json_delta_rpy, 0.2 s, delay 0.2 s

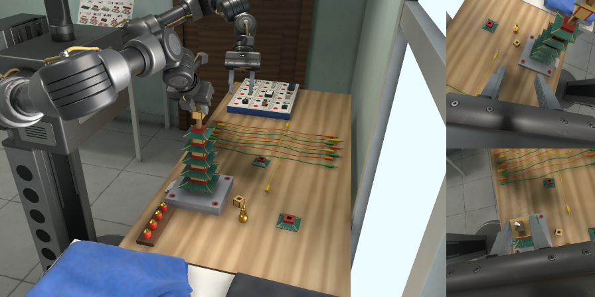R 448 7 299, -1 63 -78, 100 2 0, 30. L 519 199 288, 12 -62 -78, -98 -19 0, 51. Base. Camera 803 -933 762, -25 82 -51, 96 29 1

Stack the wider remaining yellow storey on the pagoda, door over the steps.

{"right": {"position": {"x": -0.1, "y": -0.5, "z": -7.9}, "grip": 0.00}}
